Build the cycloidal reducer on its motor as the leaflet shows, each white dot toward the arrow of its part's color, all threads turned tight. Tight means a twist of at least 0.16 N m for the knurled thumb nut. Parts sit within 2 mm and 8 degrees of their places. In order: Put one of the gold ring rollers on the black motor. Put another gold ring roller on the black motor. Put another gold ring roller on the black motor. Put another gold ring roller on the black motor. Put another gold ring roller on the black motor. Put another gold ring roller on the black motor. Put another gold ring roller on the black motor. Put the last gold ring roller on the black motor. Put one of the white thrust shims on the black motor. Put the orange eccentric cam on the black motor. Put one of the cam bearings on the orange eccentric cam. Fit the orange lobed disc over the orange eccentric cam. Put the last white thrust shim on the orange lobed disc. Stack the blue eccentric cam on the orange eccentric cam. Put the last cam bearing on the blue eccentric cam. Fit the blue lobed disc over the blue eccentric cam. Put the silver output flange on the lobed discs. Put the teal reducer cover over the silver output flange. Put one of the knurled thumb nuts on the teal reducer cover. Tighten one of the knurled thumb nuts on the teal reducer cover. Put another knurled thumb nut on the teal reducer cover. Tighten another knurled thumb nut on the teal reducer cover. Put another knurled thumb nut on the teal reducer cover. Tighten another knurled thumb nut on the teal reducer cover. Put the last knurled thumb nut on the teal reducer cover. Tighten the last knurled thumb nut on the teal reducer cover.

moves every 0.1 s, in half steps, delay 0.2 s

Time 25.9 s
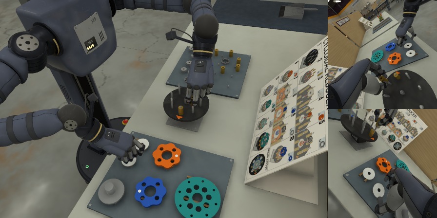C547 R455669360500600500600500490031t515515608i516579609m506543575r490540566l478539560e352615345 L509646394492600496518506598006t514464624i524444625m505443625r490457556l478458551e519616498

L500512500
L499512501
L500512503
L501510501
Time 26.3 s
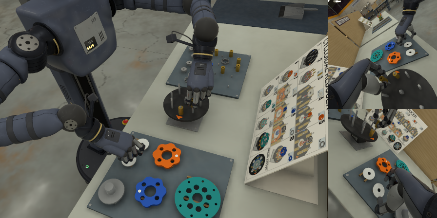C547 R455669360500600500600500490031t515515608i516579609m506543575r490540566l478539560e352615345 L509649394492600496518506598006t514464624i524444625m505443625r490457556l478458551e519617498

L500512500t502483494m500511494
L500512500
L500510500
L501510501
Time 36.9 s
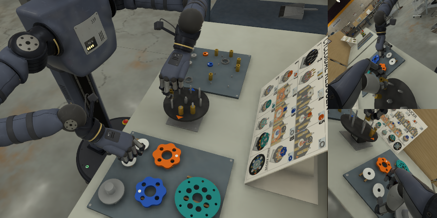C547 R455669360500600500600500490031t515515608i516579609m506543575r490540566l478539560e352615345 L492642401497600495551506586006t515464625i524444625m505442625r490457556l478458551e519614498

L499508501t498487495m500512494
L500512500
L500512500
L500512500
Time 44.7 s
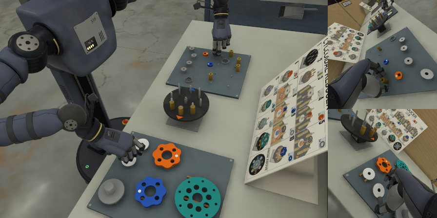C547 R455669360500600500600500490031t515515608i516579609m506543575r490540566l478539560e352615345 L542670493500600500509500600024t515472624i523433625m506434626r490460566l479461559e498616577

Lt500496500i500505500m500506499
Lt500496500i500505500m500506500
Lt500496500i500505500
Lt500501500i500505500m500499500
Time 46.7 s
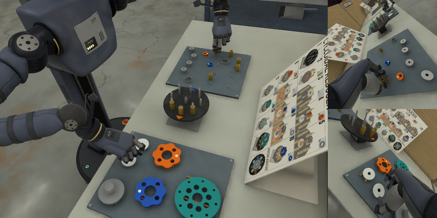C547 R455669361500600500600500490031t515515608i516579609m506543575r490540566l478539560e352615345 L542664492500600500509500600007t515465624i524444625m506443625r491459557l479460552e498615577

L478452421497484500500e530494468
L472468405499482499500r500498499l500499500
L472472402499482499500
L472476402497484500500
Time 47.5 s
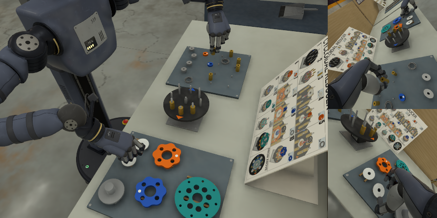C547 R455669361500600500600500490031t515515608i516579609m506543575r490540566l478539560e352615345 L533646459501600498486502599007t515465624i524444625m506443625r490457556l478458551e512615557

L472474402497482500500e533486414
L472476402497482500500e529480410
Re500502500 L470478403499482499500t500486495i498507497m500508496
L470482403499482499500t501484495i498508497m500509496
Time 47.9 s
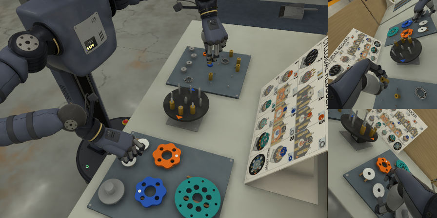C547 R455669361500600500600500490031t515515608i516579609m506543575r490540566l478539560e352616345 L526640435501600497472503596007t515465624i524444625m506443625r490457556l478458551e520612538

L470482401497484500500t500486495i498507497m500508496
L470490403497484500500t501484495i498508497m499509496
L473494406497484500500t501482494i498509497
L478510424497484500500t502481493m499510495
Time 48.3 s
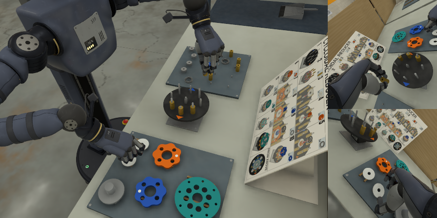C547 R455669360500600500600500490031t515515608i516579609m506543575r490540566l478539560e352615345 L520637414501600496460504591006t515465624i524444625m506443625r490457556l478458551e522609516

L483526445497488500500
L492534473499492499500i498510496
L498532491t501488496i498507497m501508496
L499522501
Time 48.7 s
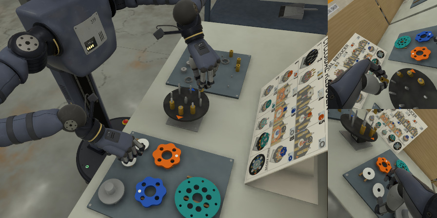C547 R455669360500600500600500490031t515515608i516579609m506543575r490540566l478539560e352615345 L516641401502600495452505587006t515464624i524444625m505444625r490457556l478458551e521610503

L499512501
Lm499507497
hold
hold
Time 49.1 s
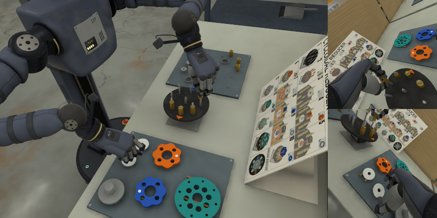C547 R455669361500600500600500490031t515515608i516579609m506543575r490540566l478539560e352615345 L516645401502600495451505587007t515466624i523444625m507444625r490457556l478458551e521612503

hold
L500500500503500497500
L500500497507500493500
L499504496
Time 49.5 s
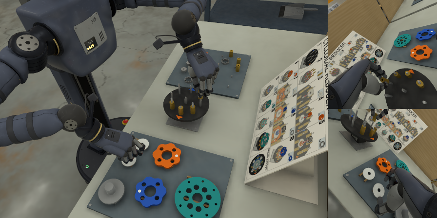C547 R455669360500600500600500490031t515515608i516579609m506543575r490540566l478539560e352615345 L516645401502600495451505587007t515465624i523444625m506444625r490457556l478458551e520612503

L499508499503500497500
L499512501
L499512501
L500512500
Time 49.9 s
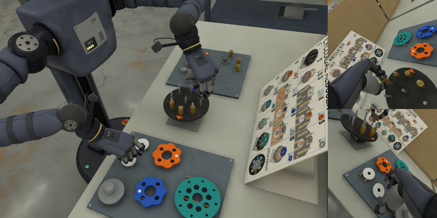C547 R455669360500600500600500490031t515515608i516579609m506543575r490540566l478539560e352615345 L516646401505600499451504587007t515465624i523444625m506444625r490457556l478458551e520611501

L500512500
L500512500
L500510500
L501510501
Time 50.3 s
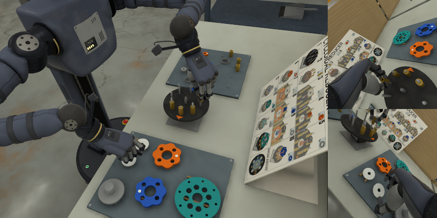C547 R455669360500600500600500490031t515515608i516579609m506543575r490540566l478539560e352615345 L516649401505600499452504587007t515465624i523444625m506444625r490457556l478458551e520613501

L500510500
L500512500
L500512500
L500512500
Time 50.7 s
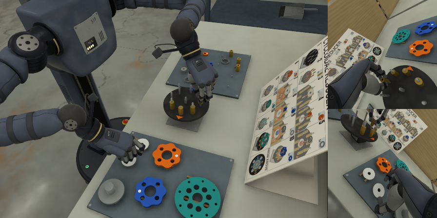C547 R455669360500600500600500490031t515515608i516579609m506543575r490540566l478539560e352615345 L516651401505600499452504587007t515465624i523444625m506444625r490457556l478458551e520614501

L500510500
L499510501
L500510503
L501510501
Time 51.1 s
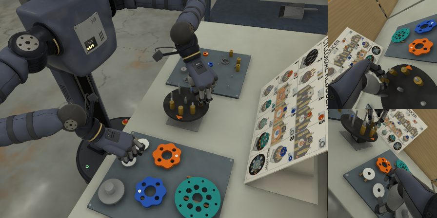C547 R455669360500600500600500490031t515515608i516579609m506543575r490540566l478539560e352615345 L516653401505600499451504587007t515465624i523444625m506444625r490457556l478458551e520616501

hold
L500504500t500486495i499506498m500508496
Lt500484494i499507497m500509495
Lt501482494i499508497m499510495
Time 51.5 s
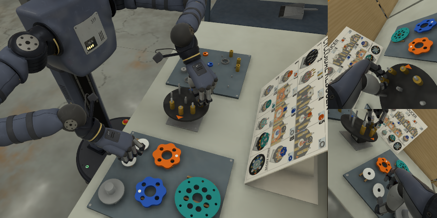C547 R455668361500600500600500490031t515515608i516579609m506543575r490540566l478539560e352615345 L516654401505600498452504587007t515465624i523444625m506444625r490457556l478458551e520616502

Lt500489497i499505498m499506497
Lt500498500i499500500m500501500
Lt500501500i499498500m501499500
Lt500502500i500497500m500497500
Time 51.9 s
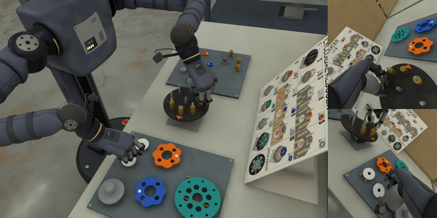C547 R455669361500600500600500490031t515515608i516579609m506543575r490540566l478539560e352615345 L516655401505600498451504587007t514466624i524444625m506443625r490457556l478458551e520616502

Lt500503500i500496500m500496500
Lt500506500i500493500m500492500r500501501l500501501
Lt501505500r500501502l500500503
Lt501502500m500496500r500502506l500501503
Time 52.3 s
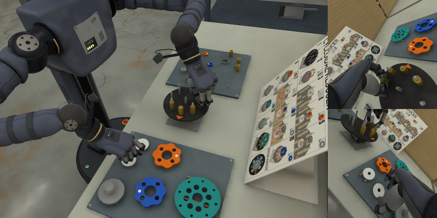C547 R455669360500600500600500490031t515515608i516579609m506543575r490540566l478539560e352615345 L516655401505600499451504587016t514470625i523439625m506438625r490457556l478458551e520617502

Lr500501504l501502506
Lr500501507l501501503
L500490500l500500503
L500468500r500501503l500500502
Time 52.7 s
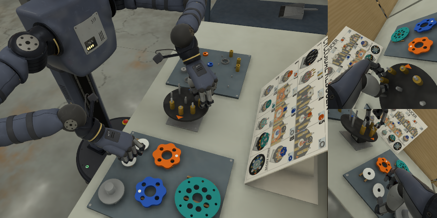C547 R455669360500600500600500490031t515515608i516579609m506543575r490540566l478539560e352615345 L516655401505600499451504587022t515472624i523435625m506434625r490459564l478460557e520617502

L500444503t500502500i500497500m500498500r500500501e503466503
L504422510500506500500r500500501e504456507
L513424526501512501500e507462526
L529458560501516501500l501501501e511484560
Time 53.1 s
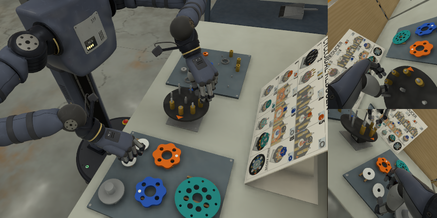C547 R455669360500600500600500490031t515515608i516579609m506543575r490540566l478539560e352615345 L516642402505600498454504589026t515473625i523433625m506433625r490460566l478460558e520610502

L540488585501520501500
L545508596501522501500
L545514596501522501500
L544518595501522501500
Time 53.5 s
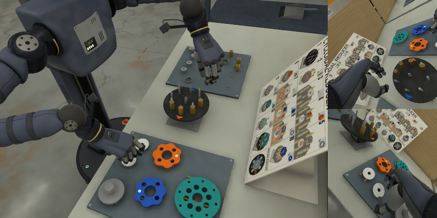C547 R455668361500600500600500490031t515515608i516579609m506543575r490540566l478539560e352615345 L524639417505600499466503594027t515474624i523432625m506432625r490460566l479461559e522610519

L544522592501522501500
L544524592501522501500
L546526593501522501500e478508578
L546524593501522501500
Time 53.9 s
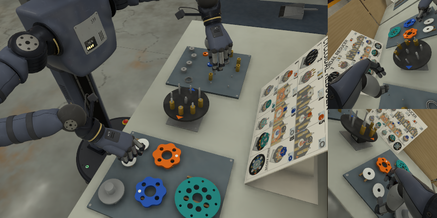C547 R455669360500600500600500490031t515515608i516579609m506543575r490540566l478539560e352615345 L533644437504600499482502598027t515474624i523432625m506432625r490460566l479461559e519614539

L544524592503522503500
L544524592501522501500
L544524592501522501500
L543526593501522501500
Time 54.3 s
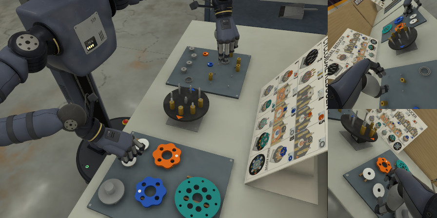C547 R455669360500600500600500490031t515515608i516579609m506543575r490540566l478539560e352615345 L543649457502600499498501600027t515474624i523432625m506432625r490460566l479461559e514616554

L544524592501522501500
L543524590501522501500
L541524582503522500500e489498518
L534526571503518500500e494498511
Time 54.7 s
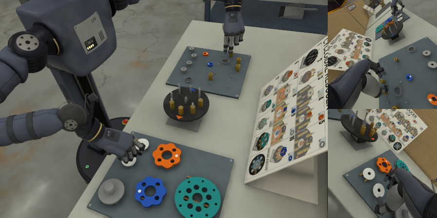C547 R455669361500600500600500490031t515515608i516579609m506543575r490540566l478539560e352615345 L552654477501600499514501599027t515474624i523432625m506432625r490460566l479461559e509618561

L525528552501514501500e497500505
L514532528501512501500e500508497
L506530510501508501500
L501520501
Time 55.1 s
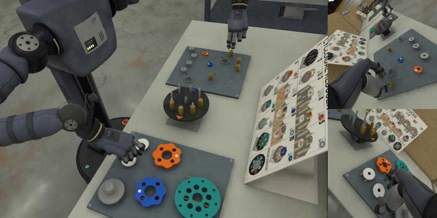C547 R455668361500600500600500490031t515515608i516579609m506543575r490540566l478539560e352615345 L558660489500600499525501597027t515474624i523432625m506432625r490460566l479461559e508618563

L500508500
L499502501501500499500
hold
hold
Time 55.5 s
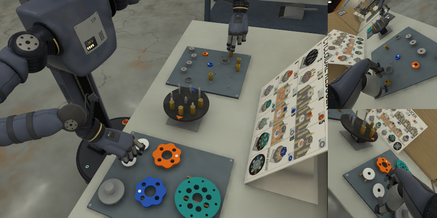C547 R455669360500600500600500490031t515515608i516579609m506543575r490540566l478539560e352615345 L558663489500600500527500596027t515474624i523432625m506432625r490460566l479461559e509619562

hold
L501516499
L502530496
L500534497
L501526499
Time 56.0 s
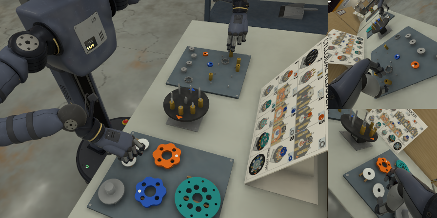C547 R455669360500600500600500490031t515515608i516579609m506543575r490540566l478539560e352615345 L558665489500600500527500596027t515474624i523432625m506432625r490460566l479461559e509620562

L500516500
hold
hold
Lt500495500i500503500m500504500
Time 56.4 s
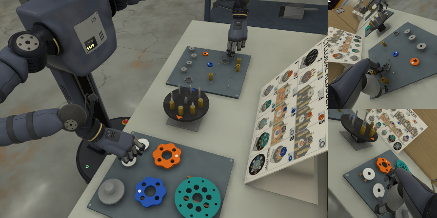C547 R455669361500600500600500490031t515515608i516579609m506543575r490540566l478539560e352615345 L558670489500600500527500596027t515474624i523432625m506432625r490460566l479461559e509622562

Lm500505500
Lt500495500i500503500m500505500
Lt500495500i500503500m500505500
Lt500496500i500503500m500505500
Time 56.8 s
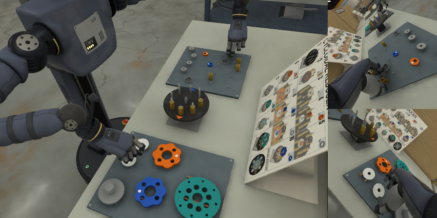C547 R455669360500600500600500490031t515515608i516579609m506543575r490540566l478539560e352615345 L558670489500600500527500596018t515469624i523435625m506437625r490460566l479461559e509622562

Lt500495500i500504500m500505500
Lt500500499m500501500
Li500504500
Li500504500
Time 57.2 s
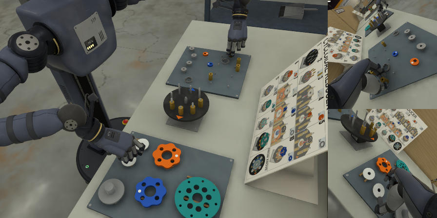C547 R455669360500600500600500490031t515515608i516579609m506543575r490540566l478539560e352615345 L558670489500600500527500596012t515467624i523440625m506440626r490460566l479461559e509621562

Li500504500
Lt500501500i500504500
Lt500498500i500501500m500502499
Lt501491498i499502499m500505498r500500498l500500498
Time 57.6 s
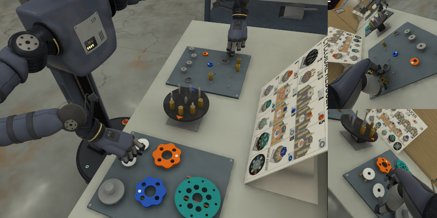C547 R455669360500600500600500490031t515515608i516579609m506543575r490540566l478539560e352615345 L558670489500600500527500596011t515468624i524444625m506441626r490460566l479461559e509622562

Lr500500497
Lt501491497i499503498r500500497l501500497
Lt501490497i499505498m499505498r500500497
Lt501489496i499506498m499506497r500500497l501499497
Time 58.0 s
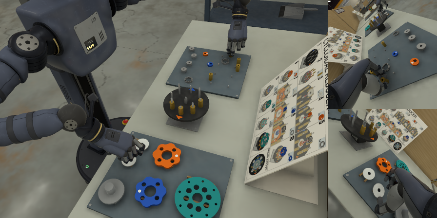C547 R455669360500600500600500490031t515515608i516579609m506543575r490540566l478539560e352615345 L558670489500600500527500596009t515466624i523443625m507442625r490460564l479461557e509622562

Lr500500497
Lt501488496i499507498m500507497r500500497l500500498
L500496500r500500497l500500498
L500478500t501487496l500500498
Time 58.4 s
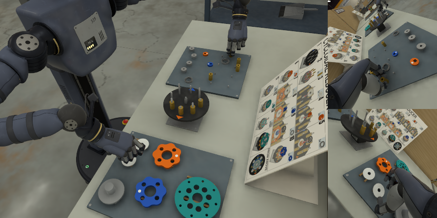C547 R455669360500600500600500490031t515515608i516579609m506543575r490540566l478539560e352615345 L558670489500600500527500596007t515465623i523443625m506443625r490460560l479460554e509622562

L499454499500502500500i499507497r500499498l500499498
L492430491500510500500
L481420479499516501500t501486495r499499499l500499499
L462434454499522501500i498507497m500507497r499499499l500499499
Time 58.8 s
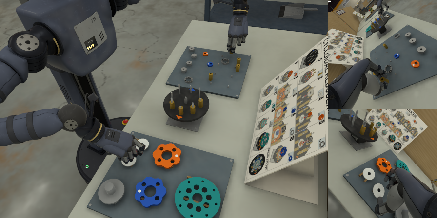C547 R455668361500600500600500490031t515515608i516579609m506543575r490540566l478539560e352615345 L558661488500600500530500596007t515465623i524444625m506443625r491459558l479460552e509619561

L443456430501528501500t501485495e520486466
L433470418501530501500t502485495m499508497r500499499
L431474417500530503500
L430476418500530503500i499508497r500498499
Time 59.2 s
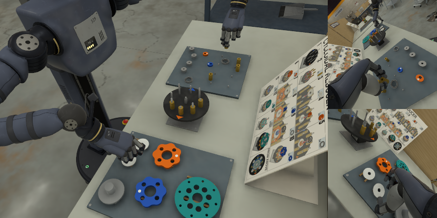C547 R455669360500600500600500490031t515515608i516579609m506543575r490540566l478539560e352615345 L547650475499600500547500588007t515465623i523444625m506443625r490458557l478459551e513617554

L430474418499530501500t502484494m500508496
L430476418499528501500i498509497
L430476418498528504500t502483494m500509496e520494432
L430474418498530504500e519486425
